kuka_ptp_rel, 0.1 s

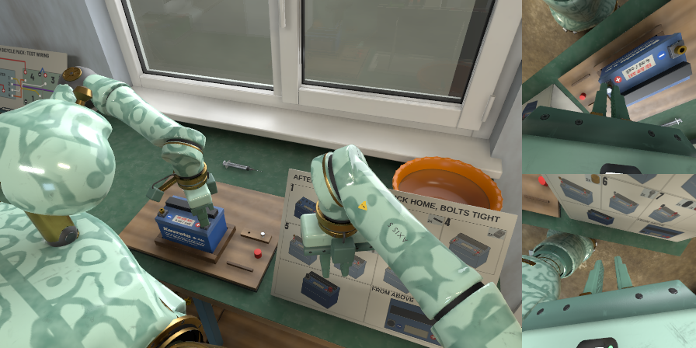R joints 129 64 -92 129 -112 123 -16, 401 -263 228, 0 -1 -100, 63 -77 1, 21. L joints 126 27 -105 123 -103 90 -146, 407 79 142, 0 0 -100, 51 86 0, 9. Torso joints 199. Base. Camera 56 -415 772, 57 49 -66, 60 -80 -8

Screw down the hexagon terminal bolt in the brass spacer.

L: PTP_REL {A1 -0.05, A2 0.01, A3 0.02, A4 -0.11, A5 0.11, A6 0.05, A7 -0.34}
L: GRIP(19.0)
